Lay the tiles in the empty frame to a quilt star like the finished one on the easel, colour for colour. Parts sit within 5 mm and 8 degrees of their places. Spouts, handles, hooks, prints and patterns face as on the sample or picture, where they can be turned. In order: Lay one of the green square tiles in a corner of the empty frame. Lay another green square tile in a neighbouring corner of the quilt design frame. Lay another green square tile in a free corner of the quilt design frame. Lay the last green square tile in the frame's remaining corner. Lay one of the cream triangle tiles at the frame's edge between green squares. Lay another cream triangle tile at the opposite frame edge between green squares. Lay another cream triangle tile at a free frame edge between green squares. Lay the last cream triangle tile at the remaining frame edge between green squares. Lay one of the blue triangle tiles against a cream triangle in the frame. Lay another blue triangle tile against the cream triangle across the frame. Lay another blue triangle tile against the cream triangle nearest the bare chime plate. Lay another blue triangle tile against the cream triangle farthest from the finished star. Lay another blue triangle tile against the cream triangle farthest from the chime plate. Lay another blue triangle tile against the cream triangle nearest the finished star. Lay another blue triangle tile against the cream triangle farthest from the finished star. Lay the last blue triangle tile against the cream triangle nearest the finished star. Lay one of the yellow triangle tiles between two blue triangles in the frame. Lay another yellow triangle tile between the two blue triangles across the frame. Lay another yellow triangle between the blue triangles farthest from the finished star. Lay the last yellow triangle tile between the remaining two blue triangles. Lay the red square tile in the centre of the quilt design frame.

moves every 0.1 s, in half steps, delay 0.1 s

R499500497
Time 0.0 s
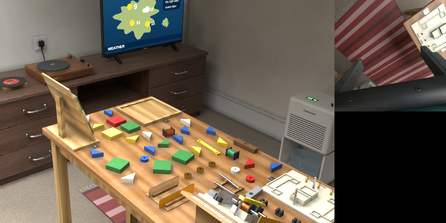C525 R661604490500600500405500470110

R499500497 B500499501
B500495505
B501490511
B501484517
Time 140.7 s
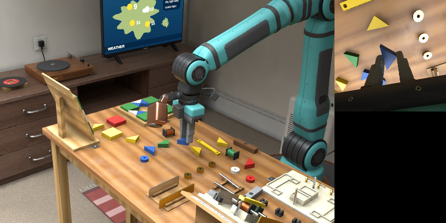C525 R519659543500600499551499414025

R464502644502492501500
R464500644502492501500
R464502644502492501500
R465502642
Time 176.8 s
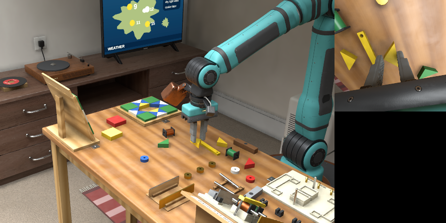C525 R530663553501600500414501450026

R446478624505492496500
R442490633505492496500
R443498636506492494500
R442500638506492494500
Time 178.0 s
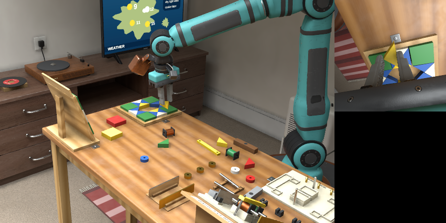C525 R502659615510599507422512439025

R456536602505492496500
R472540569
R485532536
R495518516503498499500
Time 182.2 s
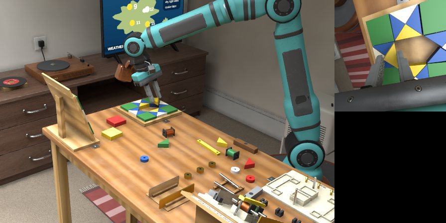C525 R495665631535594495426524437025

hold
R501502498501500503500
R499506497503500507500
R498510496
R499514497
R499516497501500503500
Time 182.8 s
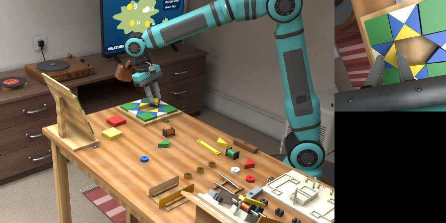C525 R494666631533594496426523437025

R501518498
R503516499
R503516499
R503516499
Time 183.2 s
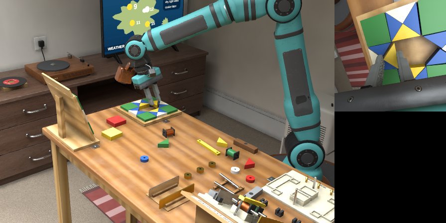C525 R494669631532595496425523437025

R504514500
R507510504
R510508506
R510506506
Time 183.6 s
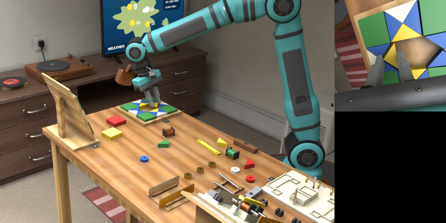C525 R495671631532595496425523437025

hold
hold
hold
hold
R502500501500500500515
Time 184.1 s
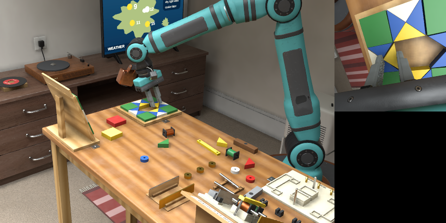C525 R495671632532595496425523437025

hold
hold
hold
hold
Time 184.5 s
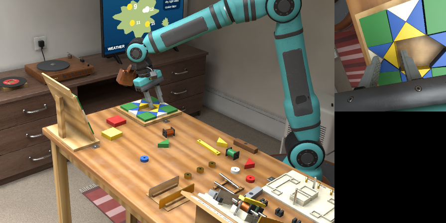C525 R495671632532595496425523437040

hold
R505500503
R509500508
R511500509
R509500508
hold
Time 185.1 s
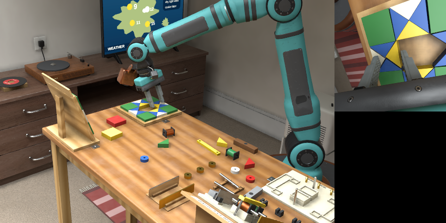C525 R496671633532595496425523437040

hold
R501500498
R499500495
hold
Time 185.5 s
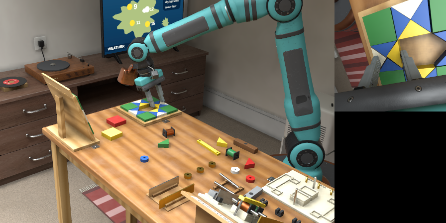C525 R496671633532595496425523437040

hold
hold
hold
R503482499
R505464496
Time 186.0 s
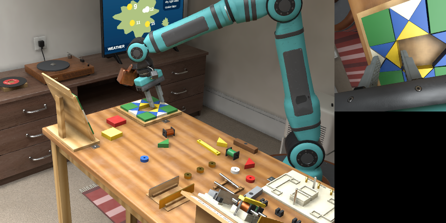C525 R496670633532595496425523437040

R522452476500502504500
R539452451502504508500
R562462425502506513500
R576476406502508513500
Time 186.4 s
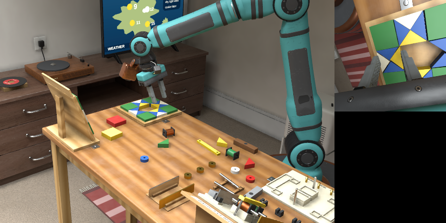C525 R501663627529596496424521439040

R585488395502508513500
R588496390502508513500
R589500388501510514500
R591500389502510515500
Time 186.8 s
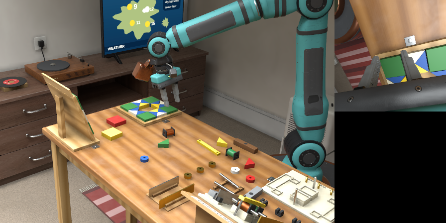C525 R514662610522598496420516443040

R591502389502510515500
R590502391503510514500
R588502390502510513500
R588500390502510513500
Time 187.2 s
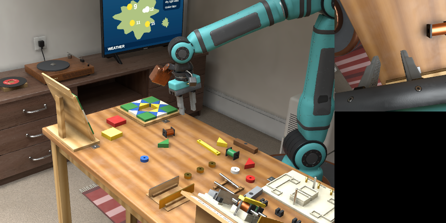C525 R528662592514599497416510447040

R591502389502510513500
R591504389503510514500
R590510391503510514500
R585516395503510514500
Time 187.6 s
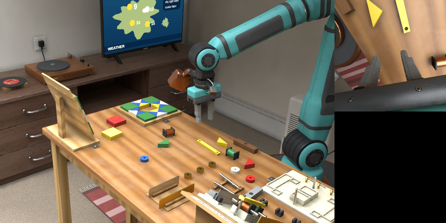C525 R542662575506600499412505452040

R570524416503508511500
R548530440502506508500
R527524467500504504500
hold
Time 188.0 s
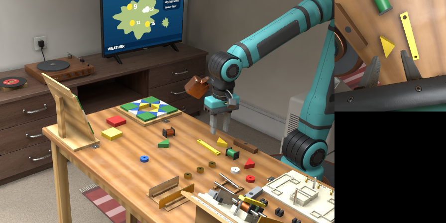C525 R551666564501600501410501456040

hold
hold
hold
R500514500
R500526500
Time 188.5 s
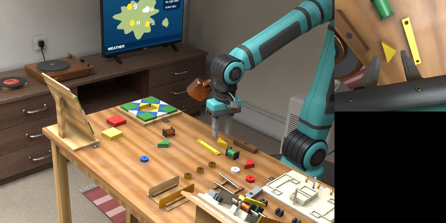C525 R552667563500600500410500456040

R500536500
R500536500
R500528500
R502518501
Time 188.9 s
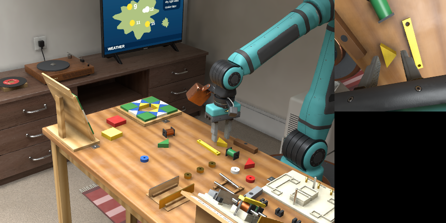C525 R551672563500600500410501456040

hold
hold
hold
R500502500500500500475
hold
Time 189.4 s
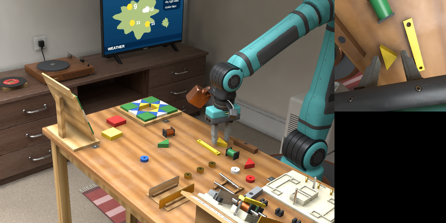C525 R551673563500600500410501456040

hold
hold
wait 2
R502476501
R498450503
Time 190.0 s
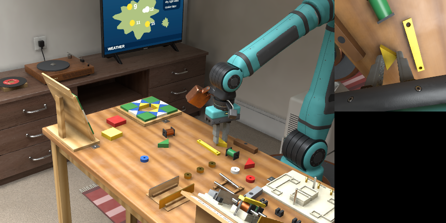C525 R551673563501600500410501456025

R482430517498498503500
R463428534498494503500
R433440555497492505500
R410460574499490506500
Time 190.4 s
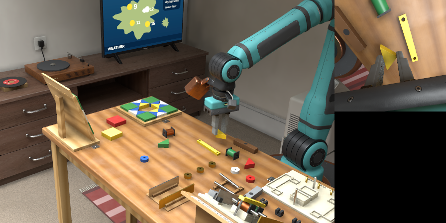C525 R549664565499600500411499455025

R396478586499490506500
R389490594498490508500
R388498596498490508500
R385500596498488508500
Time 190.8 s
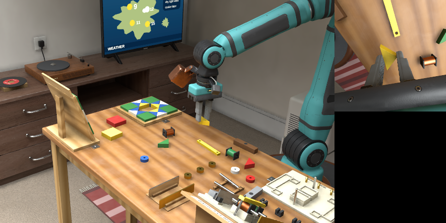C525 R531659578497600497414496450025

R385502596498488508500
R385502596499488506500
R385502596498490508500
R386502595498490508500
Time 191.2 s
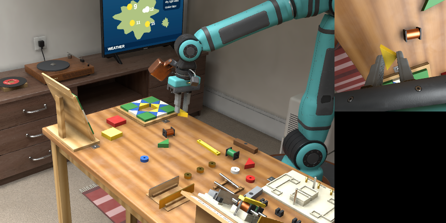C525 R513658593494600495417492444025

R386504595498490508500
R386506595496490507500
R387516593497490505500
R392524589497490505500
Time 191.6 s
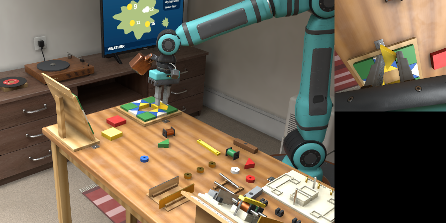C525 R495659608491599492421488440025

R416534568499492506500
R443540547499492506500
R474530524
R489518510
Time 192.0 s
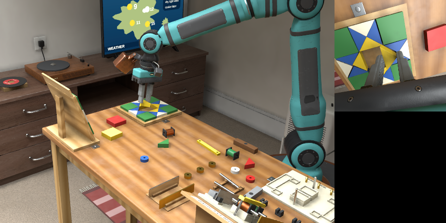C525 R482664619489599490424485436025

hold
hold
hold
hold
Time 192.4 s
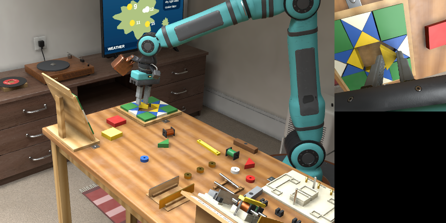C525 R481665620488599490425485436025

hold
R504504500
R505508499
R505512499
R503514499
R503516499
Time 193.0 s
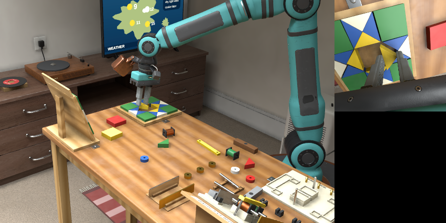C525 R481666620488599490425485436025

R503516499
R503516499
R501516498
R500514500
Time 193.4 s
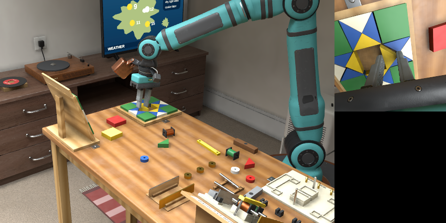C525 R481669620488599490425485436025

R498512496
R496510495
hold
hold
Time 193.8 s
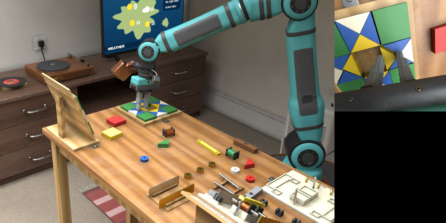C525 R480671619488599490425485436025

hold
hold
R501502498500500500516
hold
hold
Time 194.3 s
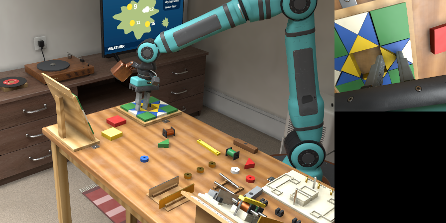C525 R480671619488599490425485436040

R502500501
hold
hold
R503480499
R500462496500500500527
